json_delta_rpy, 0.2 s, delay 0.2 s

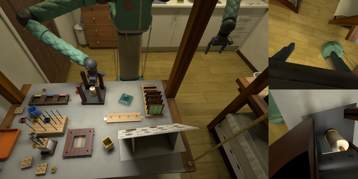R 547 -346 78, 0 0 -100, 100 -9 0, 4. L 478 598 284, 0 0 -100, 0 -100 0, 110. Base. Camera 1317 -161 937, -62 10 -78, 12 99 3

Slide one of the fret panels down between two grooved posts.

{"right": {"position": {"x": 0.5, "y": 0.4, "z": 0.1}, "grip": 0.18}}
